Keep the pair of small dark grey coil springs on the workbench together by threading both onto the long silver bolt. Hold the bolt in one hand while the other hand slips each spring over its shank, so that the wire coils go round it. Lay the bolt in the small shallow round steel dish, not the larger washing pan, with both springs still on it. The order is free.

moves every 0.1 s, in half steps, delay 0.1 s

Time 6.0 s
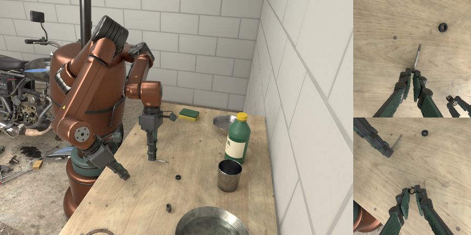C531 R458665429542586528551503414016e445556481 L482668457502598478468480407008e462598559

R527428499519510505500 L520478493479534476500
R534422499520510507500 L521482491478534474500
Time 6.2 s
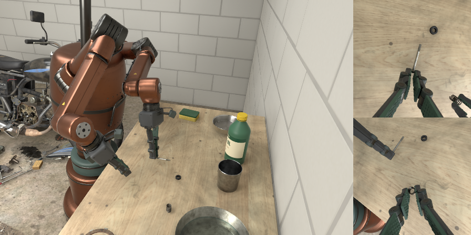C531 R460660429541586531549508413016e444555482 L484665457507596473458478412008e465593562

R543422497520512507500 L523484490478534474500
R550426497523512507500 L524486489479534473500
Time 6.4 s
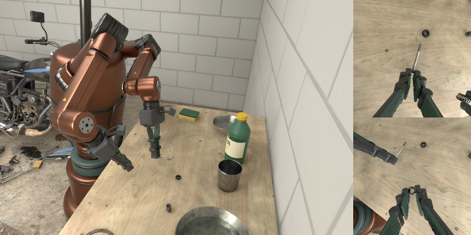C531 R463654428540585535546514412016e444554483 L486664456511593466448476418008e469590566

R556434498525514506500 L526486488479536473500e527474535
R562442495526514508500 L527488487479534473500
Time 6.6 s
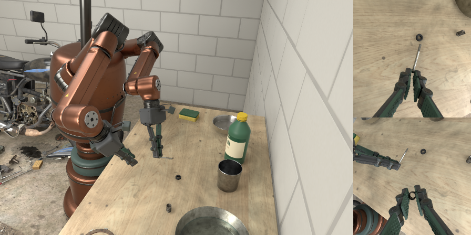C531 R467648428540583539543521412014e445554483 L488663455514590460439476425008e472587569

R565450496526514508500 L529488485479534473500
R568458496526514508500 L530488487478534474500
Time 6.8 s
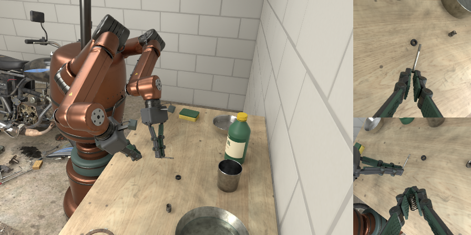C531 R472643428539581543538528412010e446555482 L490662454517587453430477433008e474585572

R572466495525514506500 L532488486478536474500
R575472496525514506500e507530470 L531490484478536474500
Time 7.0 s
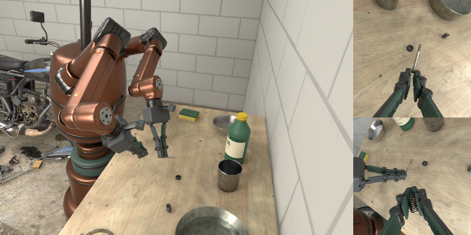C531 R478639427539579548534536413010e447557481 L493661453518582446422479441008e476584575

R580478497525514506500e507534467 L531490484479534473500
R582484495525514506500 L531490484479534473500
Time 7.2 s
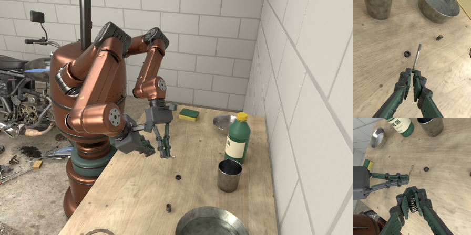C531 R484637427539576552530543415010e448560478 L495660451518577439415482451008e478584577

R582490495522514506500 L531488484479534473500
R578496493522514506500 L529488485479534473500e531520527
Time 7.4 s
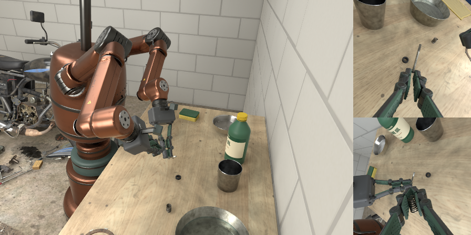C531 R491636426539573556526549417010e448563475 L498659450518572433409486460008e480585579

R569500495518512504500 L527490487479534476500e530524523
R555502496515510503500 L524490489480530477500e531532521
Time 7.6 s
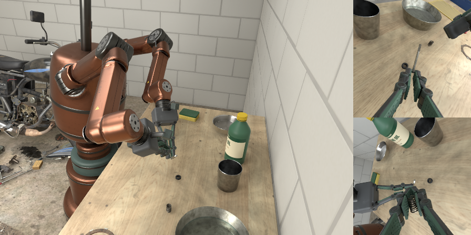C531 R498636426540571559522555419010e450568472 L501658448517567428405492470008e483587581

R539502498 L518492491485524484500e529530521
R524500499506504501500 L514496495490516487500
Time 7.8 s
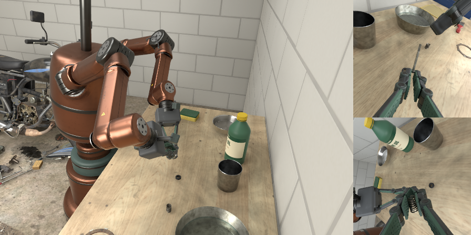C531 R502636425540569561519558421010e450571470 L503658447514562423402496479008e485588583

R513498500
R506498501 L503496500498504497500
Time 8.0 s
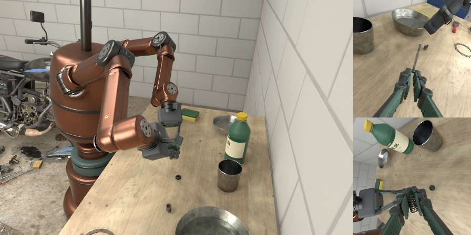C531 R504636425541568561518560422010e451573469 L504658447513560421401499484008e487591585

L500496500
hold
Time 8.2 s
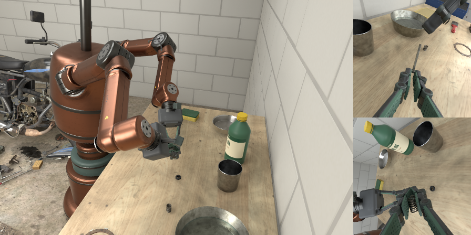C531 R505636425541568561518560422010e451573468 L504657447513559420401500484008e488592585

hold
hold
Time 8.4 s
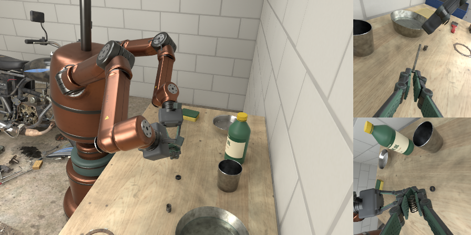C531 R505636425541568561518560422010e451574468 L504657447512559420401500485008e488592585

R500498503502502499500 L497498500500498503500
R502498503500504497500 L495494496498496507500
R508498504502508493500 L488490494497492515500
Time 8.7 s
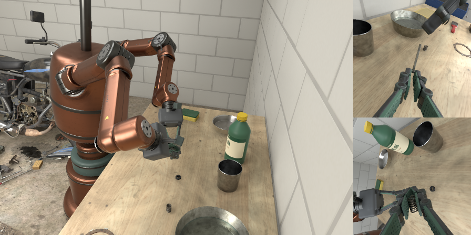C531 R505636425541567561518560422010e451574468 L504657447512559420401500484008e488592585

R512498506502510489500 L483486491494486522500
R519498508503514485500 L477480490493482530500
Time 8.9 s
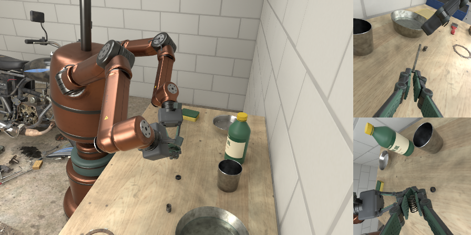C531 R505636426543567561517560422010e451573469 L503657446512559420402496483008e488592585

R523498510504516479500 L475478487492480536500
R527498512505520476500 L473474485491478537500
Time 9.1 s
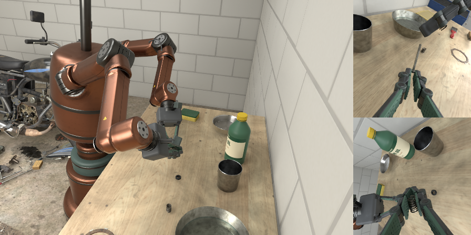C531 R507636426548564560517560422010e451572470 L502656445511558419403488478008e488593585

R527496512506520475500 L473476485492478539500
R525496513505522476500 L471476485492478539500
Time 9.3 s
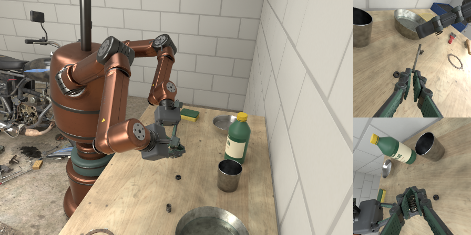C531 R509636427555560558517560422010e450570471 L500653444510557419406477473008e489594585

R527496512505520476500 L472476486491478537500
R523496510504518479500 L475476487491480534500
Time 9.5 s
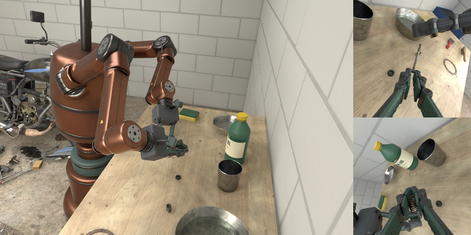C531 R511636428563555556517560422010e450568473 L497652443509557418412467467008e489596585

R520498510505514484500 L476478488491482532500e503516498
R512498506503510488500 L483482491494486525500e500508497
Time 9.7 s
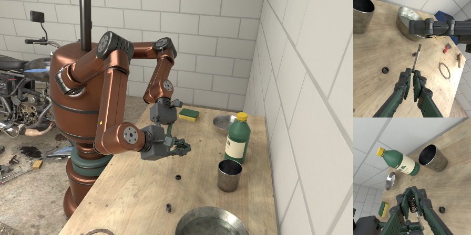C531 R513636429569550553516560422010e450566474 L495650442508556417418457463008e490599585

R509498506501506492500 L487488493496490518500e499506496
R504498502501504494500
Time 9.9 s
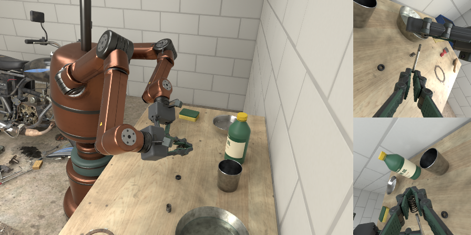C531 R515636429573546551516561422010e450566474 L493648440507554416423449460008e490599585

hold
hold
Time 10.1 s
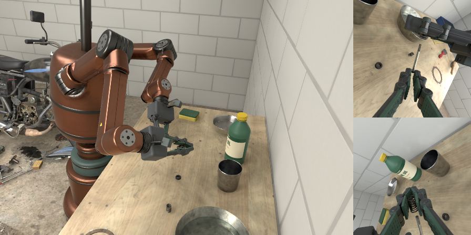C531 R515636429574545550516560422010e450566475 L492647440507554416426446459008e490600584

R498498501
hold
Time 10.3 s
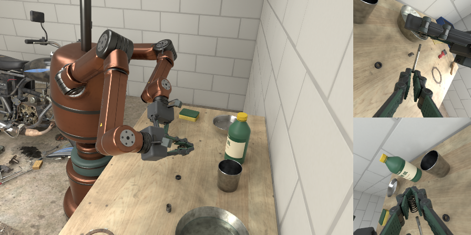C531 R515636429575544550516561422010e449566475 L492647440507554416427446459008e490600584

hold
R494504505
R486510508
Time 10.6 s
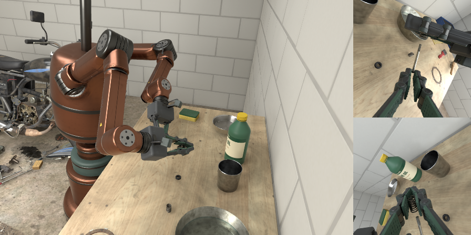C531 R515635429575544550516561422010e449565475 L492647440507554416427446459008e490600584

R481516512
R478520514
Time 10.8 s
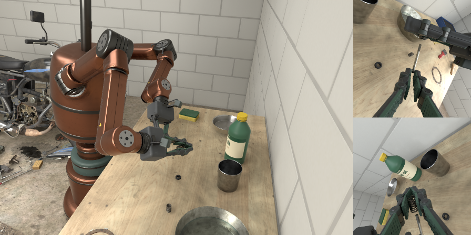C531 R514637430575544550516561422010e449565475 L492648440507554416427446459008e490600584

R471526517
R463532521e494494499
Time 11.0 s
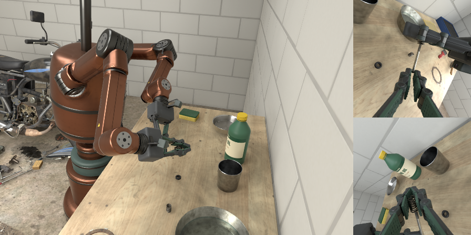C531 R512638431575544550516561422010e449565475 L492647440507554416426446459008e490600584

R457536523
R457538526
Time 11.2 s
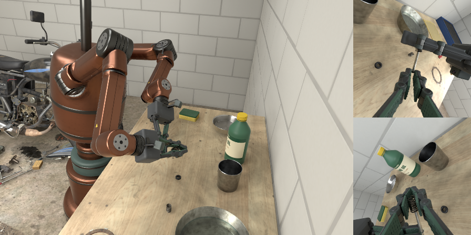C531 R509641433575544549516560422010e449565475 L492648440507554416427446459008e490600584

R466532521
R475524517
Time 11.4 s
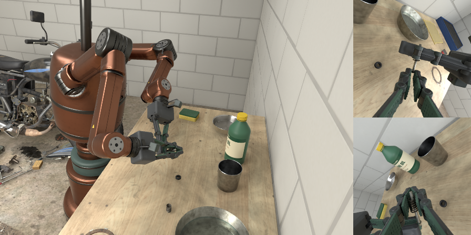C531 R506644435575544549516560422010e449564475 L492647440507554416426446459008e490600584

R484512509
R491506504501500502522
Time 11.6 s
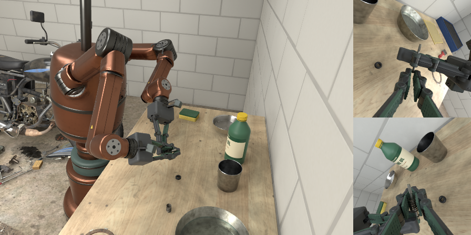C531 R504646436575544550516561422010e449564475 L492648440507554416426446459008e490600584

hold
R498500501
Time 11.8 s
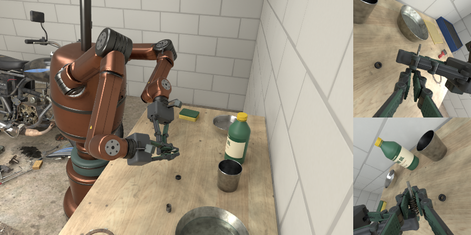C531 R503647436575544550516561422017e449564475 L492647440507554416426446459008e490600584

hold
hold
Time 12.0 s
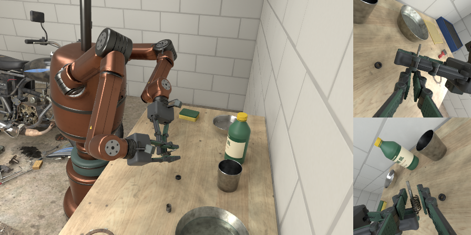C531 R503647436575544550516561422034e449564475 L492648440507554416426446459008e490600584

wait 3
R489494496
R477486487
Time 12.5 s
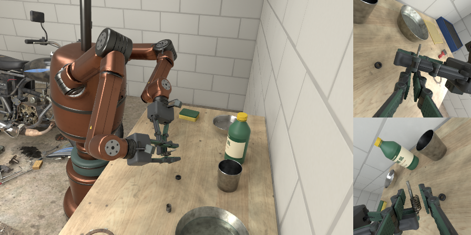C531 R503647436575544550515561422036e449564475 L492648440507554416426446459008e490600584

R454472470
R436462456497500500500
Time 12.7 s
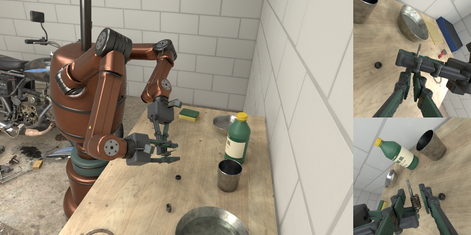C531 R502646435575544550515561422036e448564475 L492648440507554416426446459008e490600584

R431466442492500503500
R437478435483500508500
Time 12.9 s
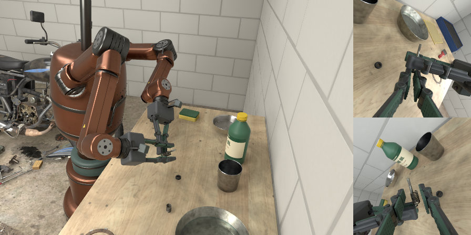C531 R497643432575544549515561422036e446563473 L492648440507554416426446459008e490600584

R460500435475498514500 L502502503500500497500
R482520433466500518500 L505504506500498493500
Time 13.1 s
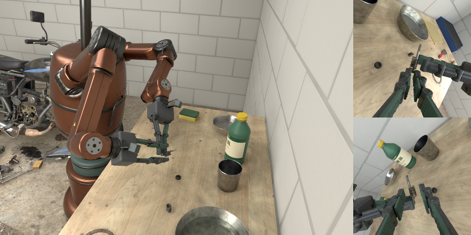C531 R491641427574547548514558420036e444562471 L492647440507554416426446459008e490600584

R497534437461500522500 L510510510499498486500
R504540436457500523500 L515516513500496477500
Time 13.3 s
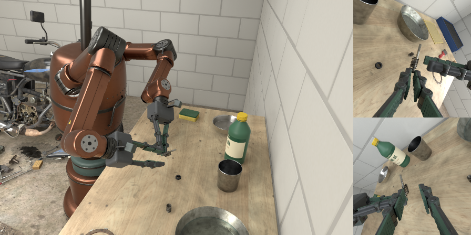C531 R489642421571555544512552415036e444563471 L493648440508554416426447459008e490600585

R505540438457500523500 L522520516500494470500
R507542437457502523500 L525524519499494463500
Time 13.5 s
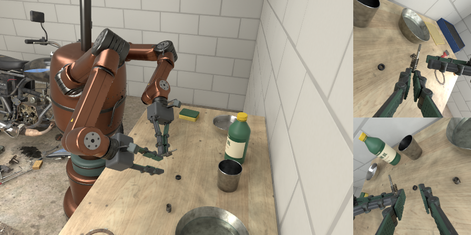C531 R489645416568564537509542410036e448565473 L494649441512554416423451458008e491602585

R506542435456502521500 L527526519500492460500
R506542435456502521500 L527526519500492460500
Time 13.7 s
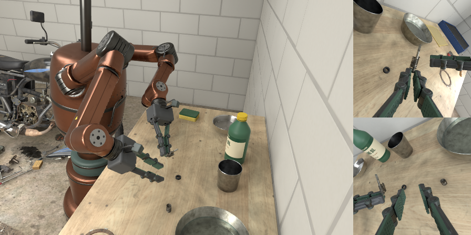C531 R490649410563572529507532405036e451567475 L496651442518552417420459456008e492605586

R505538441459500522500 L526522518499494463500
R504534446463502521500 L522520516500494467500e503522500
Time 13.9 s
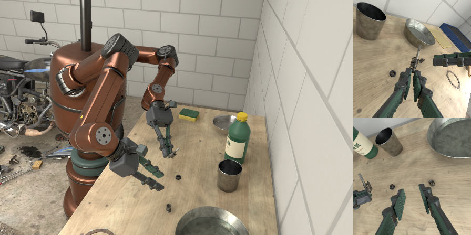C531 R491653405559579519505520402036e454570477 L498653444526550417417469455008e493609587

R503526458471502515500 L514514512499496476500
R501518472480502510500 L509510508499496483500
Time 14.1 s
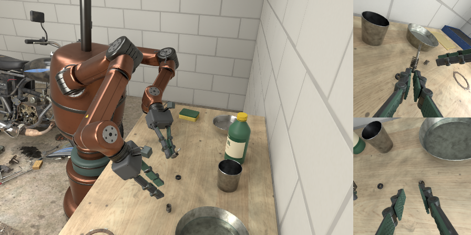C531 R491656400554584510504509401036e458573479 L500655445532547418415477453008e493611587

R501510484488500504500 L504506505
hold
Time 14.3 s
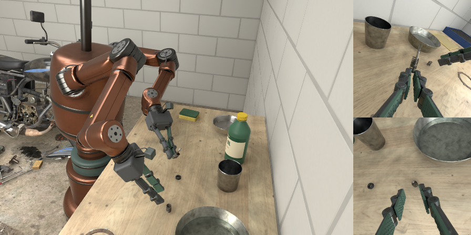C531 R491658397551586504503503400036e460575480 L501656446536545418414482452008e493612587

L501500502
hold
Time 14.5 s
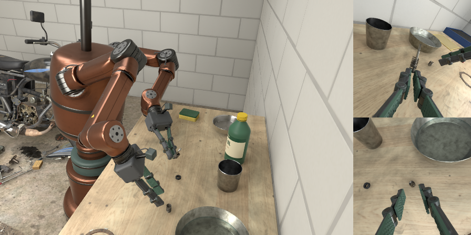C531 R491658396550586502504500400036e460575481 L501657446537544418414484452008e493613587

hold
R504506502500500500497
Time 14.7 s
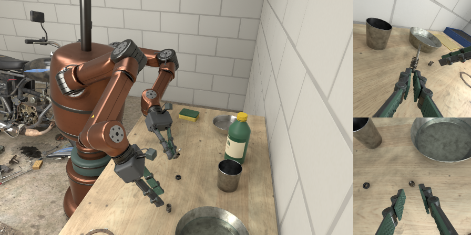C531 R491658396550586502504500400036e460575481 L502657446537544418414484452008e493613587

R510514503
R517528502e505512496
